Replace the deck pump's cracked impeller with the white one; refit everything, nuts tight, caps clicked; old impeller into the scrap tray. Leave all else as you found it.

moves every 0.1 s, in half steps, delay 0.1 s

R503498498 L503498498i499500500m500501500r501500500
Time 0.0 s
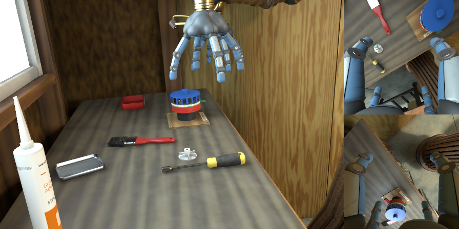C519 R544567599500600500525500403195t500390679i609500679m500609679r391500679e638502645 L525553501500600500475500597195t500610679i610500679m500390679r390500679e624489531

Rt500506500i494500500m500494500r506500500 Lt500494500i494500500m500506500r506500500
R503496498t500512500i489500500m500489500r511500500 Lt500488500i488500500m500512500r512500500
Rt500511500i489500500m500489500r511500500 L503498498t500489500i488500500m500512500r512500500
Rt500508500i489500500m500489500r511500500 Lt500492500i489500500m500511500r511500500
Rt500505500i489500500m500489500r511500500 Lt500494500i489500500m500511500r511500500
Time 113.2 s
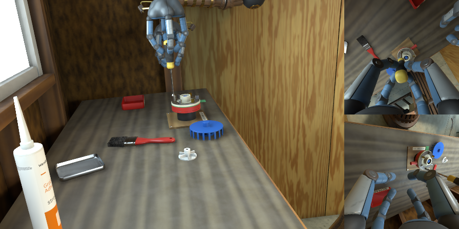C519 R494561603503591458435470431053t500464678i537500679m500536679r464500679e596503651 L495541550500600500475500597030t500525678i526500678m500475678r475500678e557462464

Lt500502499i502500499m500498499r498500499
Lt500503499i503500499m500497499r497500499
Lt500502500i502500500
L505498496500508500500t500502501i502500501m500497501r497500501
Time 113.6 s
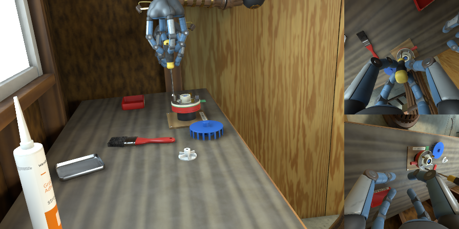C519 R494561603503591458435470431053t500464678i537500679m500536679r464500679e596503651 L495541550500600500473500596034t500527677i528500677m500474677r473500677e557462465

L505498496500540500500t500502501m500497501e505500514
L505498496500574500500t500502501i501500501m500497501
L503496498500590500500m500498501r499500501
L504498499500594500500i501500500e503502518
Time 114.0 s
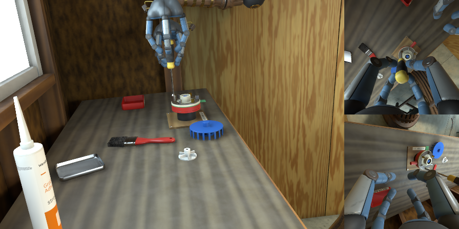C519 R494561603503591458435469431053t500464678i537500679m500536679r464500679e596502651 L495541550501600500520500598040t500530678i530500679m500470678r470500678e557462465

L503498498500594500500t500501500
L503496498500594500500
L503498498500592500500
L505498496500592500500e505504514
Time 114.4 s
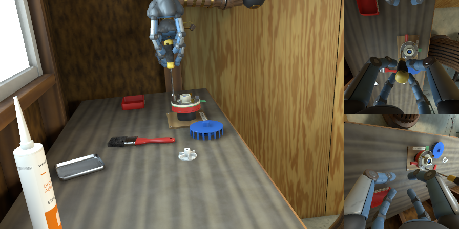C519 R494561603503591458435470431053t500464678i537500679m500536679r464500679e596502651 L495541550500600499579500561041t500531679i531500679m500469679r470500679e557463465

L505498496501594502500
L503498498501594502500
Re492500496 L505500496500592500500e504504519
L504496499500592500500
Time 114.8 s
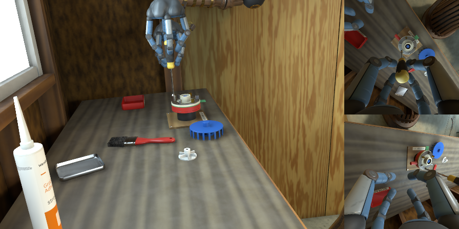C519 R494561603503591458435470431053t500464678i537500679m500536679r464500679e596502651 L495541550500600500600500494041t500531679i531500679m500469679r470500679e557463464

L504496499500594500500
L505500496500594500500e503504518
L503498498500592500500
L503496498500592500500
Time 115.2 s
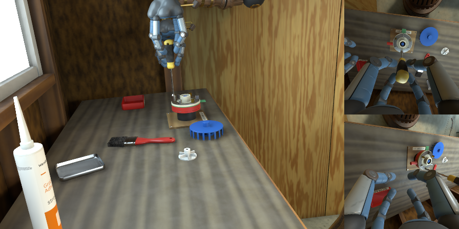C519 R494561603503591458435469431053t500464678i537500679m500536679r464500679e596501651 L495540550500600500571500430041t500531679i531500679m500469679r470500679e557462465

L505500496500592500500
L503498498500592500500e505502516
L503498498500594500500
L503494498501594502500
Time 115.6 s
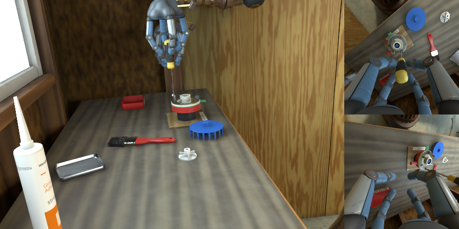C519 R494562603503591458435470431053t500464678i537500679m500536679r464500679e596503651 L495541550500600500508500400041t500531679i531500679m500469679r470500679e557463465

L505496496501592502500e501502512
L505500496500592500500
L503496498500594500500
L504498499500594500500e506502515
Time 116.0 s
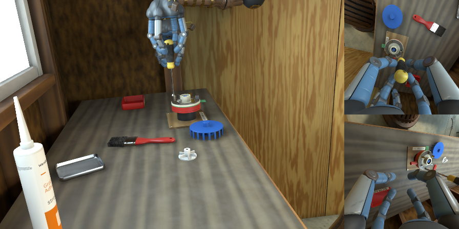C519 R494561603503591458435470430053t500464678i537500679m500536679r464500679e596502651 L495540550500600500441500419041t500531679i531500679m500469679r470500679e557464464

L504498499501592502500
L503496498501592502500
L505500496500594500500e505504516
L505498496500594500500t500496500i495500500m500505500r505500500
